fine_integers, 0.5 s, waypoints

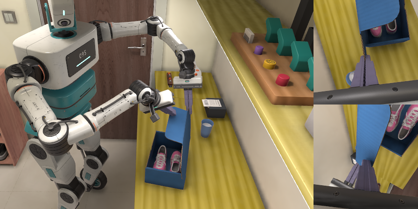R 553 14 291, 32 63 -71, -84 -15 -52, 0. L 597 156 211, 24 -25 -94, -96 -18 -20, 2. Base. Camera 756 -836 974, -25 76 -60, 93 35 6
55262,1380,29104,-19329,13499,1386,0,59731,15580,21069,23222,-19962,5486,158,0,0,0

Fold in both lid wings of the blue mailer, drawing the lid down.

58483,-9368,33477,-20320,15001,1472,4393,59765,15521,21051,23151,-19864,5515,0,-3,1,3
